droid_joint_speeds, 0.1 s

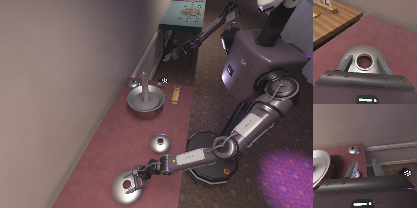R joints 61 117 -104 124 7 -25 -85, 399 -542 260, 76 -31 -58, -38 -93 0, 46. L joints 54 29 -92 39 -2 -18 -82, 741 338 54, 78 13 -61, 17 -99 0, 74. Torso joints 818. Base. Camera 591 591 984, -6 -66 -75, -99 11 -2

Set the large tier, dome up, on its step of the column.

[0.00, 0.00, 0.00, 0.00, 0.00, 0.00, 0.00, 0.59, 0.00, 0.00, 0.00, 0.00, -0.02, 0.00, 0.00, 0.69, 0.000, 0.000, 0.000, 0.00]
